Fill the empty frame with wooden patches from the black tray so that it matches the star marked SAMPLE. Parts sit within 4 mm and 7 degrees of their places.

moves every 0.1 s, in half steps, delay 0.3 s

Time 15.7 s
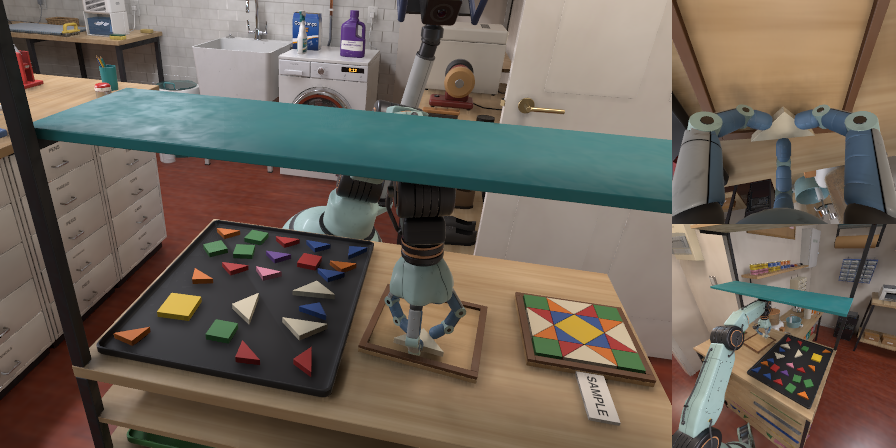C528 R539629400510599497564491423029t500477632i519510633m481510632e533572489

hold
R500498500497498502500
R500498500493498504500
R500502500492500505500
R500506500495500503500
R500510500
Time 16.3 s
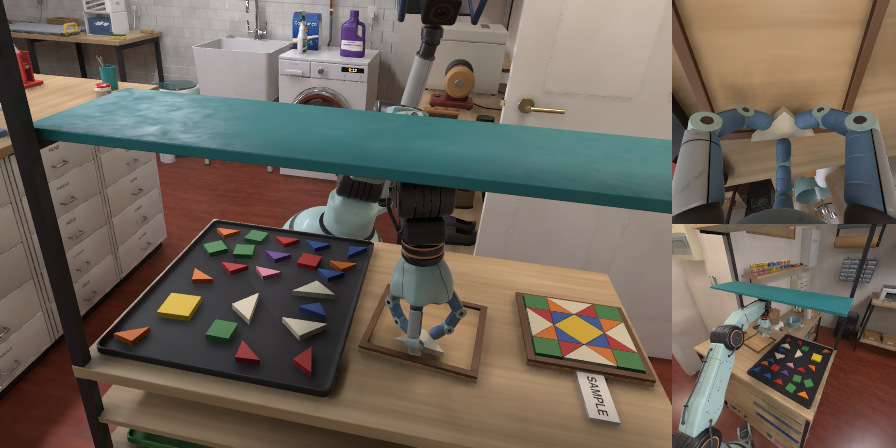C528 R539629400509600495564491424029t500477632i519510633m481510632e534571490

R500512500
R500512500
R502508499
R501506497
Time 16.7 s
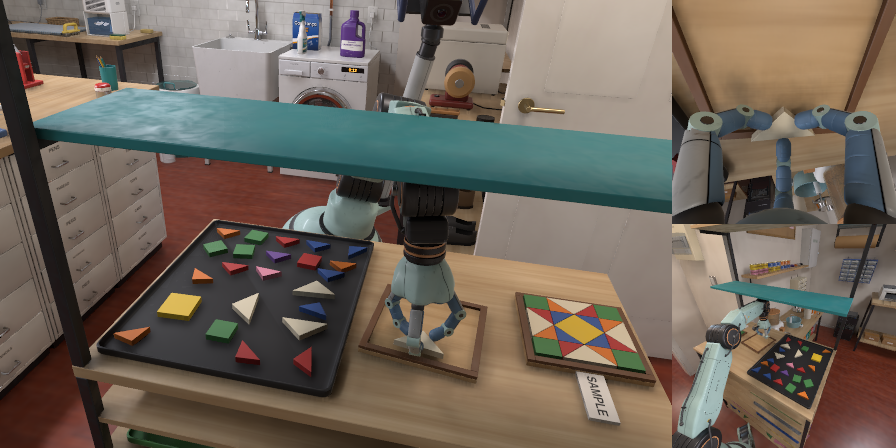C528 R539631400507599492565490424029t500477632i519510633m481510632e534569492

hold
hold
hold
Rt500501499i498499499m503499498
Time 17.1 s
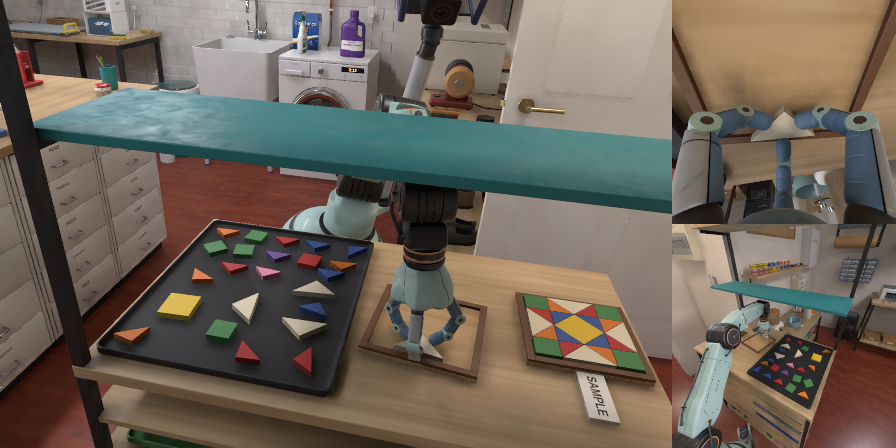C528 R539632400507599492565490424029t500477632i519510633m481510632e534570491

Rt500501500i499500500m501500500
Rt500498500i502501500m498501500
Rt500496500i504502500m496502500
Rt500491500i509505500m492505500
Ri507505500
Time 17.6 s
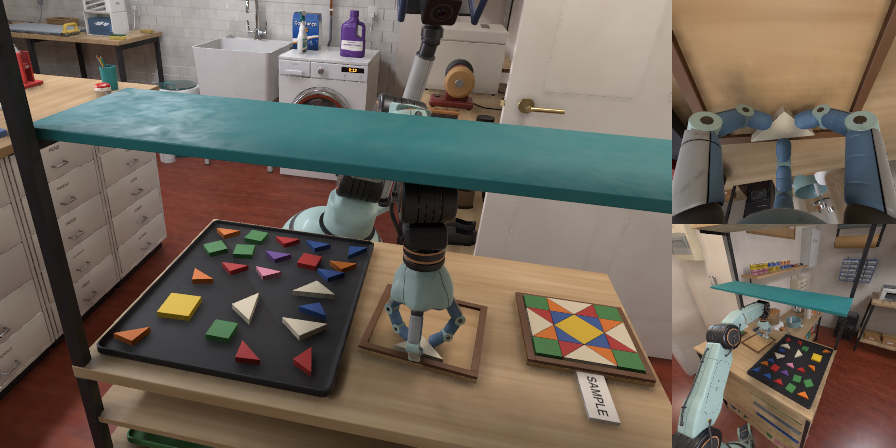C528 R539632400507599492565490424029t500477632i520510633m481511632e534570491

hold
hold
R500496500
R500488500
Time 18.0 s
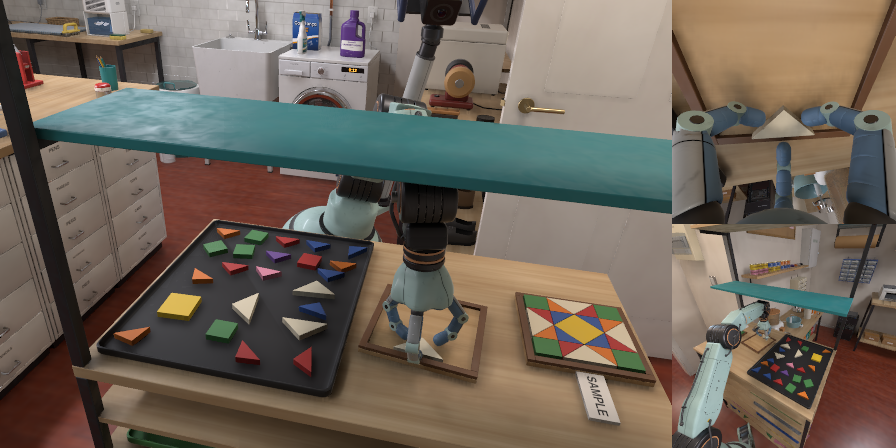C528 R539632400507599492565490424046t500468632i527515633m474515632e534570491

R498482501
R498480501
R492482505500504500500
R477486515502512499500
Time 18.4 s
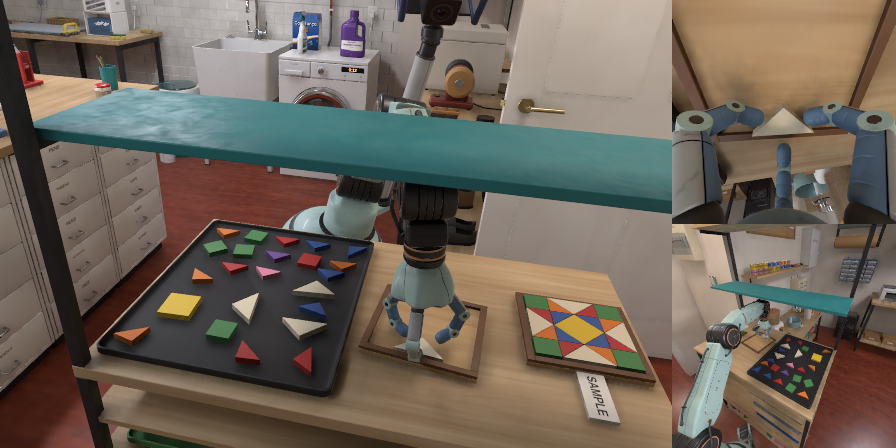C528 R539630400507599492565490424048t500468632i528516633m473516632e534570491

R458494530503522498500
R440504544504530499500
R423506558504540499500
R406506569504548499500
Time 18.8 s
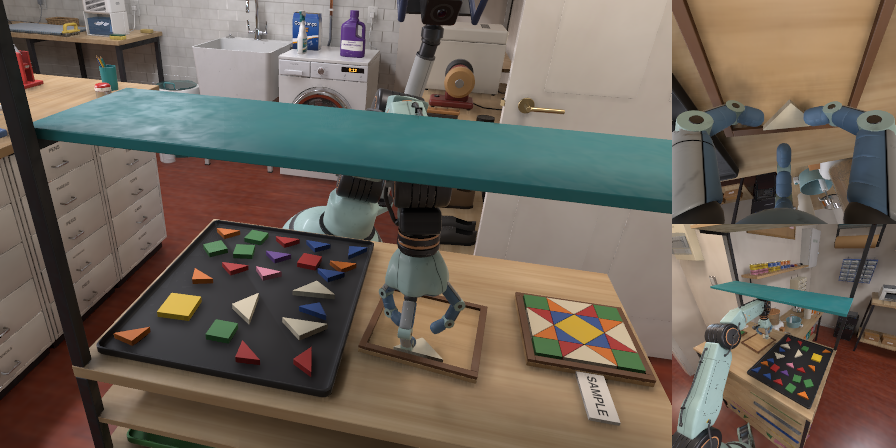C528 R534627403507599493557490419048t500468632i528516633m473516632e533566495

R396502578507554500500
R394496579507556500500
R392492580507556500500
R392494580507556500500
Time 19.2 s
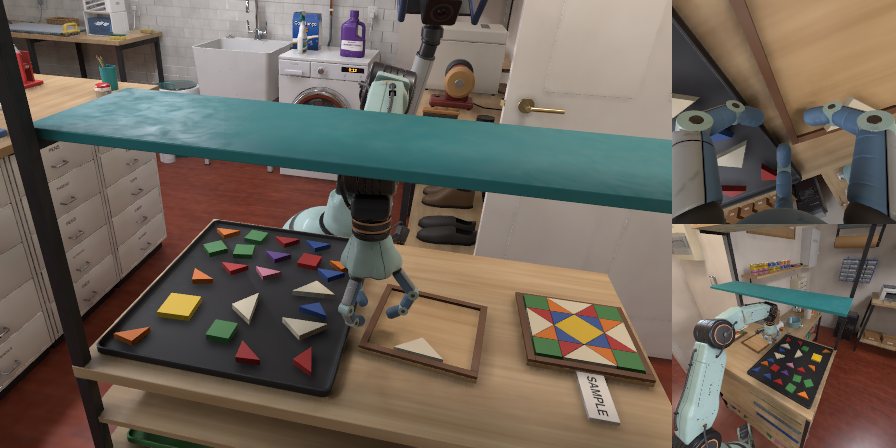C528 R515629418506600494526493404048t500468632i528516633m473516632e529555506

R391494578506558501500
R391486578506556501500
R391480581507556503500
R391480581507556503500
